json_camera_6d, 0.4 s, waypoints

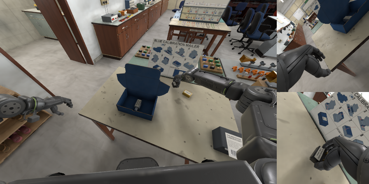R 305 -66 754, 1 64 77, -11 -76 64, 42, tips 13 10 105, 18 66 105, 3 65 105, -10 65 102, -23 61 91. L -385 95 492, 0 64 77, -44 69 -58, 36, tips 13 -15 104, 18 -64 105, 3 -64 105, -10 -65 102, -23 -66 92. Base. Head -4 50. Camera 590, 0 -64 -77
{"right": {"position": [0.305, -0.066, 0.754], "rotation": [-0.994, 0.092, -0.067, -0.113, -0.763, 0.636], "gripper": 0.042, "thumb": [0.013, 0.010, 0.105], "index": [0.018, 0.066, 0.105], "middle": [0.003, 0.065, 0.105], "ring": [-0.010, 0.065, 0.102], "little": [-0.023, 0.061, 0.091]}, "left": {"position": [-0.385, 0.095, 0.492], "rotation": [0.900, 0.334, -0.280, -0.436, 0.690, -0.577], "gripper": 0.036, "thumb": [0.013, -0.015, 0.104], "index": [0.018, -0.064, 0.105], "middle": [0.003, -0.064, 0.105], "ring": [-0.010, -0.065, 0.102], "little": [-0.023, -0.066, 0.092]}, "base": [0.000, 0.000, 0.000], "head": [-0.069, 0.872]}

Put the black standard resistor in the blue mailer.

{"right": {"position": [0.285, -0.070, 0.664], "rotation": [-0.998, 0.045, -0.039, -0.060, -0.766, 0.640], "gripper": 0.028, "thumb": [0.015, 0.035, 0.099], "index": [0.017, 0.051, 0.103], "middle": [0.003, 0.056, 0.103], "ring": [-0.010, 0.062, 0.102], "little": [-0.023, 0.061, 0.092]}, "left": {"position": [-0.385, 0.095, 0.492], "rotation": [0.900, 0.335, -0.279, -0.436, 0.691, -0.577], "gripper": 0.036, "thumb": [0.013, -0.015, 0.104], "index": [0.018, -0.064, 0.105], "middle": [0.003, -0.063, 0.105], "ring": [-0.010, -0.065, 0.102], "little": [-0.023, -0.066, 0.092]}, "base": [0.000, 0.000, 0.000], "head": [-0.069, 0.872]}
